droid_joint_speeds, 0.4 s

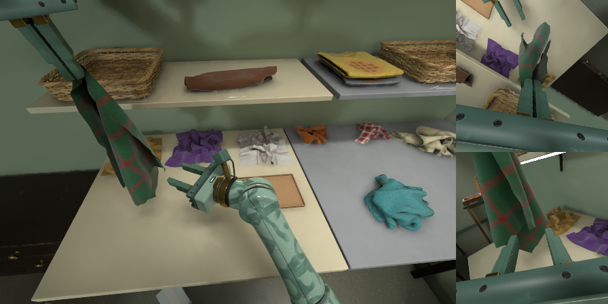R joints 15 -4 -40 114 53 -60 -11, 395 157 1046, 37 91 -19, 93 -38 0, 43. L joints 156 53 -114 112 162 -121 127, 384 270 1304, 21 4 -98, -53 85 -7, 2. Torso joints 371. Base. Head 6 46. Camera 135 8 1409, 69 7 -72, 10 -99 0

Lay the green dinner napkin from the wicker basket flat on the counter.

[0.13, 0.08, -0.21, -0.03, -0.32, 0.22, 0.32, 0.64, 0.00, 0.01, 0.00, 0.01, 0.00, 0.00, 0.00, 0.97, 0.001, 0.000, 0.000, 0.000, 0.00, 0.00]
